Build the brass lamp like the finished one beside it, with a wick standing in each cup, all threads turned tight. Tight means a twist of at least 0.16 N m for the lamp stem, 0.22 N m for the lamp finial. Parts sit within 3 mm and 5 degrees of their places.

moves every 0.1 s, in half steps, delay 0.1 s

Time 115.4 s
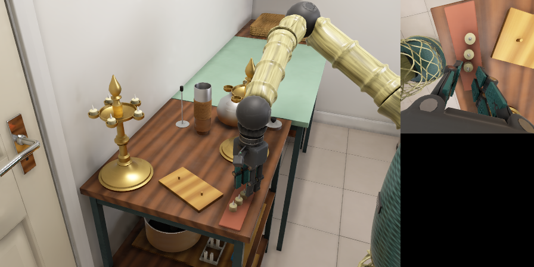C532 R532669449500600500434500575032e581582553

R500512500
hold
hold
hold
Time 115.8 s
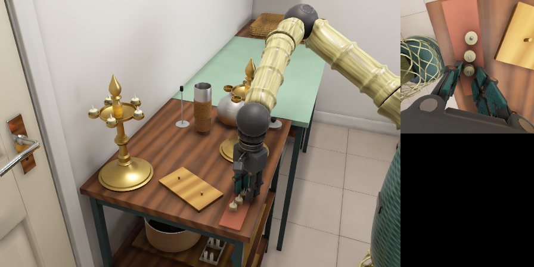C532 R532672449500600500434500575032e580583553

R500498500500500500487
hold
hold
R499500498
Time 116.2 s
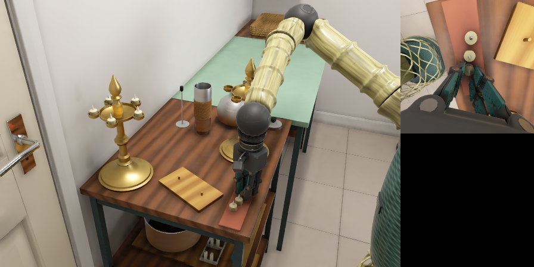C532 R532672449500600500434500575021e581583553

R499496498
R500490500
R499474503e507498505
R496454506
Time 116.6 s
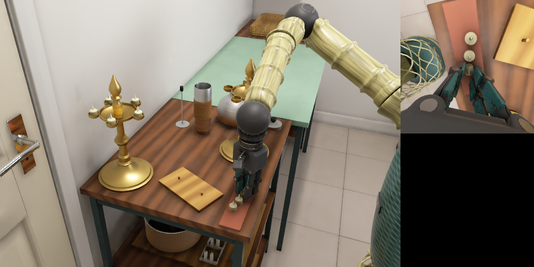C532 R532670449500600500434500575021e581583553

R487438515500498500500
R477426529500496500500
R465424546
R458428559499496498500
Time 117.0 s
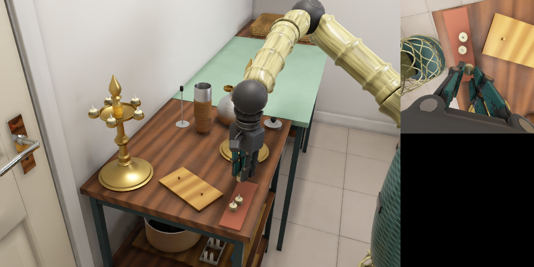C532 R528656454499600500433500574021e586579556

R457432566
R455436571502496499500
R455438576503496501500e526502521
R457440577501496502500
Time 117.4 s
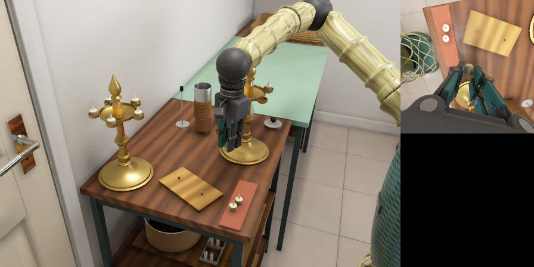C532 R518641469500600500430500572021e593577561

R461440579500494500500
R469436578
R476436579503496501500
R484436581503496501500
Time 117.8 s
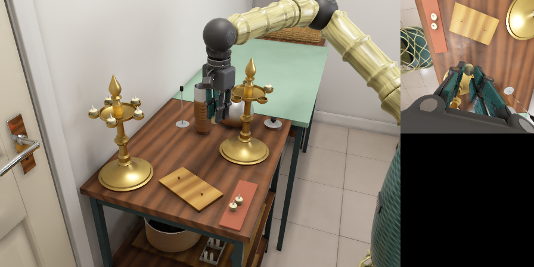C532 R511628486500600499428501570021e599578565

R499438583500496500500
R512442583500496500500
R531452581503496501500
R550468575503496501500e563512538
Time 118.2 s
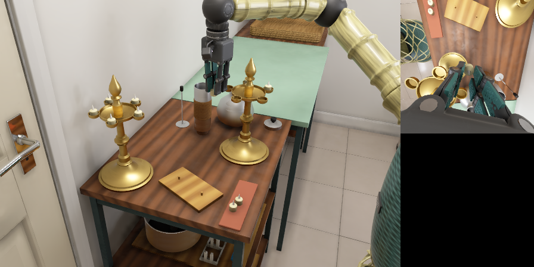C532 R511615504500600499426500567021e608577570

R555488558e559520538
R544502541
R528510520
R512510505
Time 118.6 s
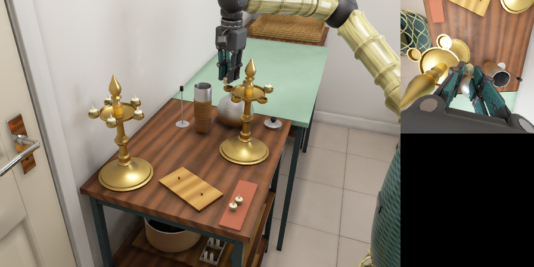C532 R522613516499600500425500566021e620580577

R503508501
R499506498
R501504497
hold
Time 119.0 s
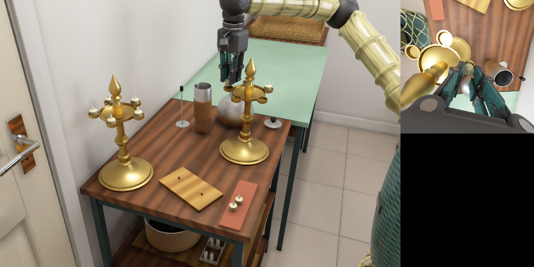C532 R522615516500600500425500566021e622581578

hold
hold
R501506497
R503512496
R504516498
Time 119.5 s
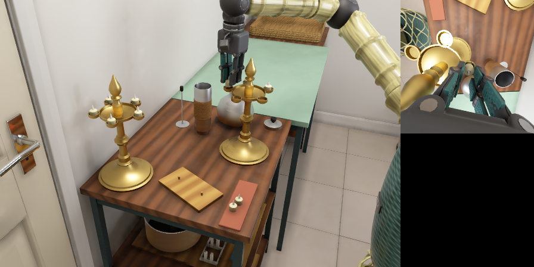C532 R523616516500600500425500566021e622581579

R502514499
R499510498
R499506498
hold
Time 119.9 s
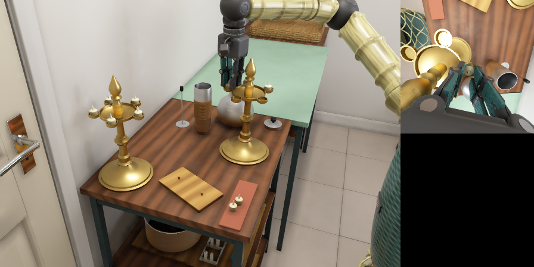C532 R523618516500600500425500566021e622582579

hold
R500502500499498498511
hold
R500502500500500500500
hold
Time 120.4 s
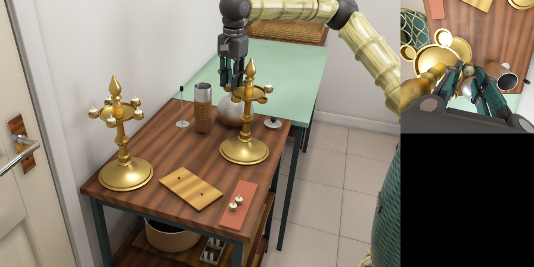C532 R523619516500600500424500565031e622582579

R499496498
R499490498
R499476498
R499456498
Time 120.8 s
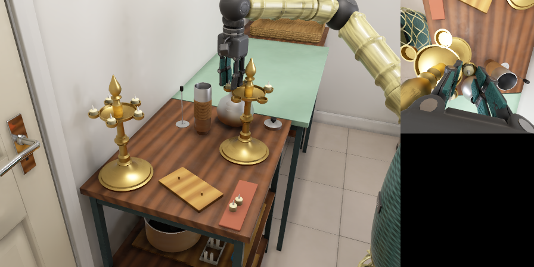C532 R523618516500600500425500566032e622582579

R489446492
R477452485501500502500
R462476472503500501500
R449504456503500501500
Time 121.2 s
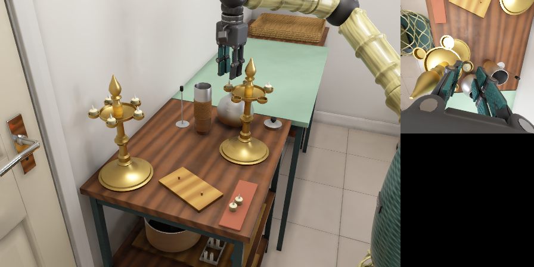C532 R520608515499600500425500566032e620577576

R446532440e438498468
R456548424502500504500e439504470
R472556416502500504500
R489556410502500504500
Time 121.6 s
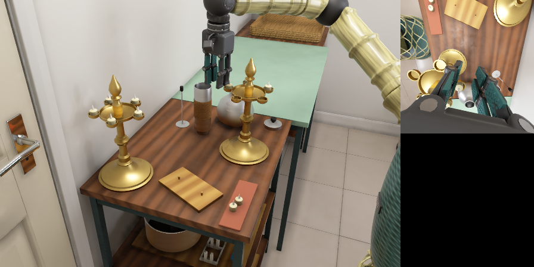C532 R511612505499600501425499566032e607576569

R502556408502500504500
R513558409502500504500
R521558412502500504500
R525560414502500504500
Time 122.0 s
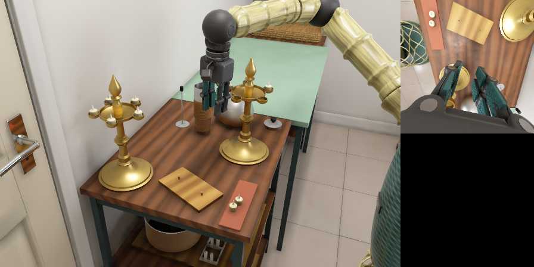C532 R509626483497600504425495566032e598575563

R527562415502500504500e464504477
R531562418e460506473
R532564420501500502500e458504469
R533566422501500502500
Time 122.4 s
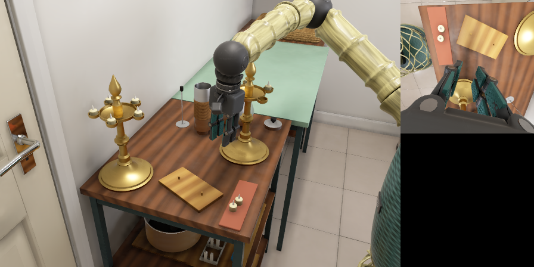C532 R515639464495600505425492566032e590574556

R533568422501500502500
R533568426501500502500
R528564435
R523556451501498502500
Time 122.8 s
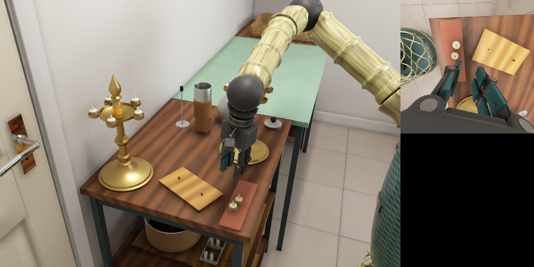C532 R522654448493600507425490566032e580575548

R515540471
R507524488
R501510497
R500506500
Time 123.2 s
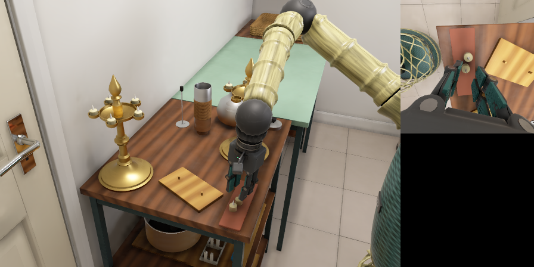C532 R526663440492599508425489565032e575576543

hold
hold
R500500500
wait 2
R500512500
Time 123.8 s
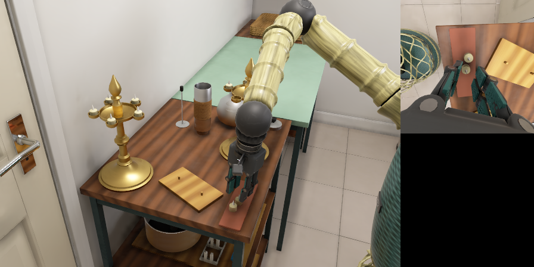C532 R526664440492599507425489565032e574576543

R501524502
R501532502e490522503
R500532500
R500524500
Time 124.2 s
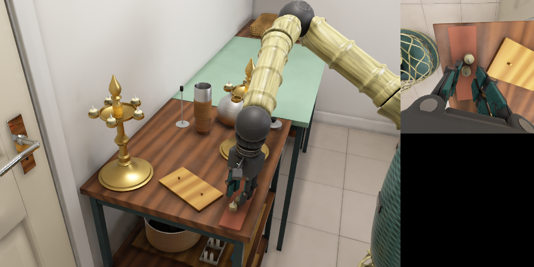C532 R526669440492599507425489565032e573579543

R502510499
R502504499
hold
hold
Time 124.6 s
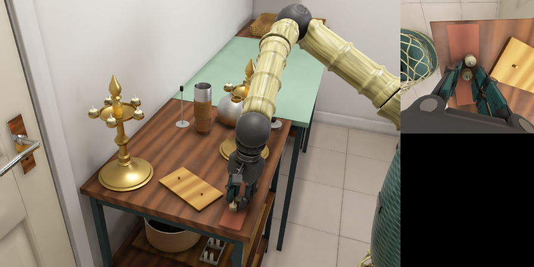C532 R526672440492599507425489565032e572581543

hold
R500498500500500500485
hold
hold
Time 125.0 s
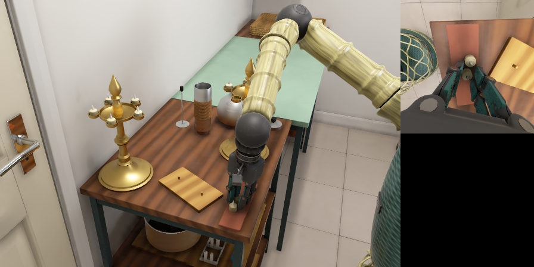C532 R526672441492599507425489565026e572581543

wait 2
R500494500
R501484502
R504464513499502498500
R510444529499504498500
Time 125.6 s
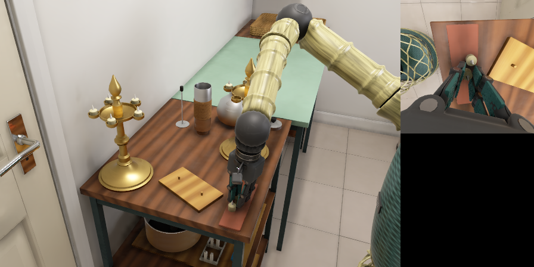C532 R526671441492599507425489565018e573580543

R514428547497504499500
R517418558496506497500
R518414565496508497500e571484554
R519412566498508496500e572486551
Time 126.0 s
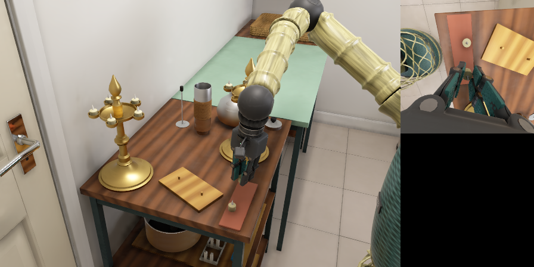C532 R529656450494600506427492568018e584575552

R518414565498506496500
R517412563498508496500
R519410562498508496500
R520412564498508496500
